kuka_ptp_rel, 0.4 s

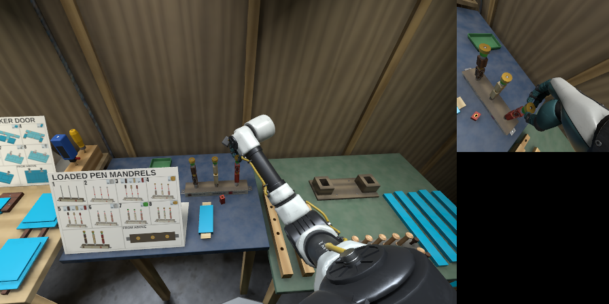R joints 22 28 95 22 -81 9, 536 -406 1006, 0 -1 -100, 99 -14 0, 16, tips 16 31 124, 24 64 125, 6 61 125, -10 42 56, -22 42 51. Torso joints 447. Base. Head -33 41. Camera 61 -52 1557, 63 -41 -66, -55 -84 0

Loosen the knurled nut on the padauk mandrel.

PTP_REL {A1 9.93, A2 5.37, A3 -15.05, A4 30.44, A5 -7.88, A6 -46.86}
GRIP(1.3)
